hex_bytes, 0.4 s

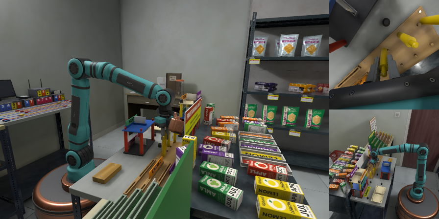R 7 377 899, 0 100 0, 78 0 63, 17. Base. Camera 458, 0 24 97, 100 -1 0

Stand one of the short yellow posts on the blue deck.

88B73C3DD8098098F0FF7800800800
